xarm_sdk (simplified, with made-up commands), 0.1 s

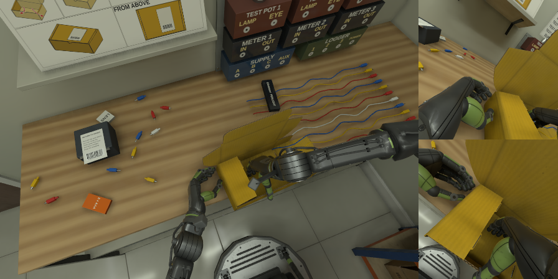R 420 -36 832, -35 4 -94, 93 12 -34, 91, tips 14 -14 122, 20 92 126, 3 91 125, -12 93 121, -28 93 108. L 478 91 854, 30 -88 -37, -95 -33 0, 27, tips 11 -33 121, 21 -75 126, 4 -74 126, -12 -73 122, -28 -74 110. Base. Camera 309 168 1539, 41 -13 -90, -34 -94 -1
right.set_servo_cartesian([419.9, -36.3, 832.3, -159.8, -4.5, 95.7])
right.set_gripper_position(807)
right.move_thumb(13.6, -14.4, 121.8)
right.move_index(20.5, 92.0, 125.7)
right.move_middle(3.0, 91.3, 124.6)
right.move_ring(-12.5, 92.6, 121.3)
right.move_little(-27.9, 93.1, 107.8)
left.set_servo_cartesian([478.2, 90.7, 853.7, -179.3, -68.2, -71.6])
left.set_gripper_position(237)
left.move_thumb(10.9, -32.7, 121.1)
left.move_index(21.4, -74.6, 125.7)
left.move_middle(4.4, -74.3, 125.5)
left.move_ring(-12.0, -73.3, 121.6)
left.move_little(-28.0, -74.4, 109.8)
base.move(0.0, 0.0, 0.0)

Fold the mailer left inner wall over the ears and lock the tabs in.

right.set_servo_cartesian([416.7, -37.8, 819.8, -157.5, -4.3, 95.5])
right.set_gripper_position(672)
right.move_thumb(14.6, -4.1, 124.1)
right.move_index(21.3, 96.4, 125.4)
right.move_middle(3.6, 97.8, 125.2)
right.move_ring(-12.5, 92.4, 121.3)
right.move_little(-28.3, 93.8, 107.5)
left.set_servo_cartesian([474.2, 89.5, 852.6, -179.1, -67.5, -62.4])
left.set_gripper_position(416)
left.move_thumb(16.4, -12.7, 125.1)
left.move_index(21.4, -75.8, 125.9)
left.move_middle(4.3, -76.2, 125.6)
left.move_ring(-12.0, -77.1, 121.5)
left.move_little(-27.8, -79.1, 109.5)
base.move(0.2, 0.1, 0.0)
